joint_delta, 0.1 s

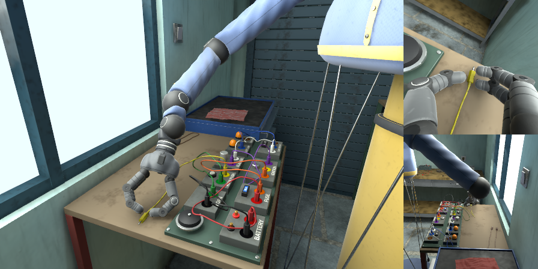R joints 47 38 -88 98 -22 -18 125, 695 40 19, 30 63 -72, 95 -17 25, 18, tips 0 -21 159, 15 19 160, -15 20 160. Torso joints 929. Base. Camera 600 580 453, -10 -93 -36, -99 10 1

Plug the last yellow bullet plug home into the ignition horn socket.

R497496500491504503495501t500500501i500500500m500500500 B500500500
